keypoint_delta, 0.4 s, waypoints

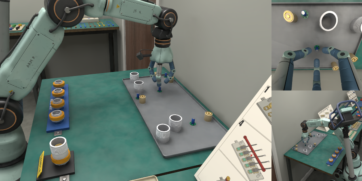R 101 391 836, 0 100 1, 26 -1 97, 34, tips 0 -25 146, 22 13 146, -22 13 146. Base. Camera 444, 0 46 89, 100 0 0

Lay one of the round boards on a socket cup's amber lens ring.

R500523501502499506498500490t500504500i496498500m503498500 B500500500
